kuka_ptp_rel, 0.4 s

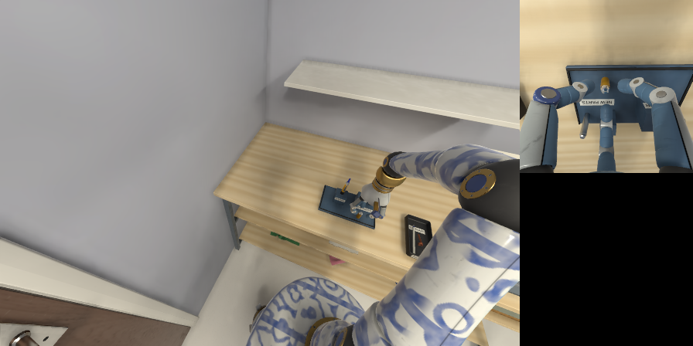R joints 16 30 17 104 -11 48 -53, 514 -21 62, 0 0 -100, 50 87 0, 36, tips 0 -26 147, 23 13 147, -22 13 146. Torso joints 452. Base. Camera 12 183 694, 61 28 -74, 41 -91 0

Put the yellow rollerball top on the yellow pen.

PTP_REL {A1 -0.26, A2 1.53, A3 -0.47, A4 0.42, A5 -0.60, A6 -1.91, A7 0.33}
GRIP(25.3)
SET_thumb({thumb_x 0.0, thumb_y 4.8, thumb_z 0.1})
SET_index({index_x -5.1, index_y -2.0, index_z 0.0})
SET_middle({middle_x 4.1, middle_y -3.0, middle_z 0.0})
